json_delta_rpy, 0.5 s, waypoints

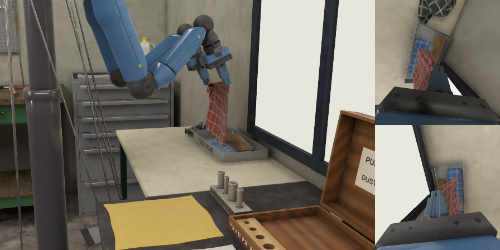R 539 -97 1105, 43 0 -90, -90 0 -43, 2. L 538 129 1076, 43 0 -90, 89 18 42, 2. Base. Camera -31 -1522 1289, 27 93 -23, 96 -28 1

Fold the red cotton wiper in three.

{"right": {"position": {"x": -0.1, "y": -3.0, "z": 0.9}, "rotation": {"roll": 0.1, "pitch": 0.5, "yaw": 0.0}, "grip": 0.00}, "left": {"position": {"x": 0.3, "y": 2.6, "z": 0.2}, "rotation": {"roll": -5.7, "pitch": 1.0, "yaw": 12.3}, "grip": 0.00}, "base": {"forward": 0.1, "left": 0.0, "turn_left": 0.0}}
